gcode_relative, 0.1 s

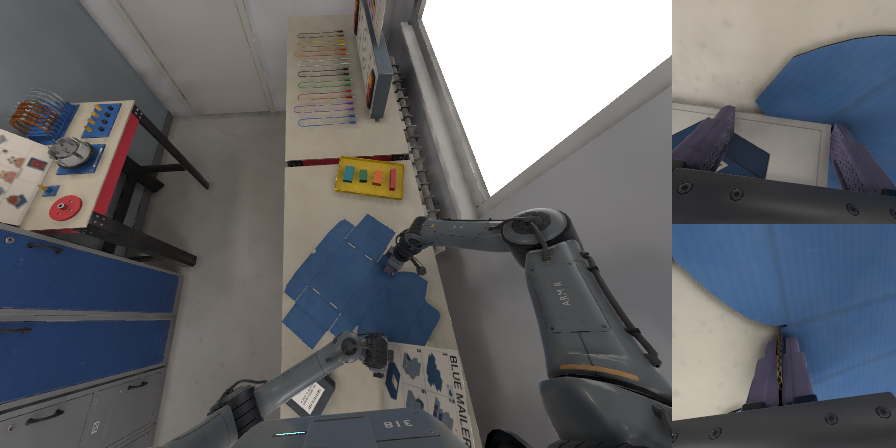R 385 -231 18, -22 20 -96, -71 64 30, 7. L 86 -154 30, -19 -25 -95, 96 -24 -13, 94. Base. Head -4 67. Camera 218 -4 923, 39 -3 -92, -7 -100 0

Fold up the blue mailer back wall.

T1 G91 G1 X0.0 Y0.0 Z0.0 A0.0 B0.0 C0.0 S0.0
T2 G91 G1 X0.0 Y0.0 Z0.0 A0.0 B-0.2 C-0.5 S93.6
